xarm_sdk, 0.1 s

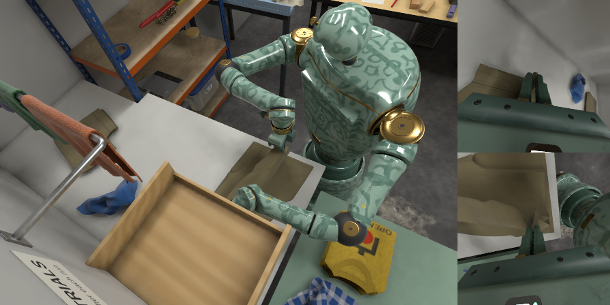R 353 27 162, -3 3 -100, -85 -53 1, 3. L 725 164 96, 80 -1 -60, 41 -72 56, 9. Base. Camera 667 456 999, -14 -52 -85, -89 44 -12
right.set_servo_cartesian([353.3, 27.4, 161.9, 179.5, 2.5, -58.3])
right.set_gripper_position(26)
left.set_servo_cartesian([725.3, 163.5, 95.7, 137.1, -35.2, 57.5])
left.set_gripper_position(66)
base.move(0.0, 0.0, 0.0)

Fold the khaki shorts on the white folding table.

right.set_servo_cartesian([366.7, 7.0, 187.3, 179.4, 5.1, -58.4])
right.set_gripper_position(15)
left.set_servo_cartesian([730.4, 155.5, 105.9, 138.8, -37.7, 57.2])
left.set_gripper_position(57)
base.move(0.2, 0.1, 0.0)
